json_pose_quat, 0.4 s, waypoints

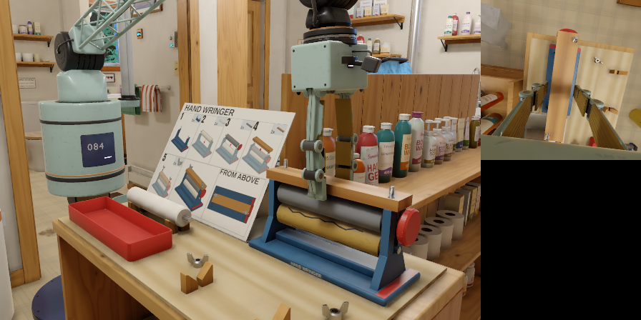R 1130 3 168, 7 0 -100, 0 -100 0, 72. Camera 1519 -586 358, -71 67 -21, 68 73 0
{"arm": {"position": [1.130, 0.003, 0.168], "rotation": [0.001, -0.999, -0.001, -0.035], "gripper": 0.072}}

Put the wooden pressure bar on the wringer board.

{"arm": {"position": [1.130, 0.003, 0.166], "rotation": [0.001, -0.999, -0.001, -0.033], "gripper": 0.037}}
